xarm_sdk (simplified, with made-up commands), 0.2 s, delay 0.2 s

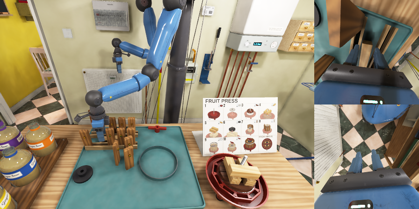R 284 -267 184, 0 0 -100, 0 100 0, 30. L 514 346 61, 0 0 -100, -24 -97 0, 45. Base. Camera 507 968 617, -37 -76 -53, -91 41 5
right.set_servo_cartesian([284.4, -267.2, 183.6, -180.0, 0.0, 180.0])
right.set_gripper_position(272)
left.set_servo_cartesian([514.0, 345.9, 61.2, 179.9, 0.1, -13.8])
left.set_gripper_position(404)
base.move(0.0, 0.0, 0.0)

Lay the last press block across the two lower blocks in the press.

right.set_servo_cartesian([284.5, -267.1, 183.5, -180.0, 0.0, 180.0])
left.set_servo_cartesian([514.0, 346.0, 48.2, 179.9, 0.1, -13.8])
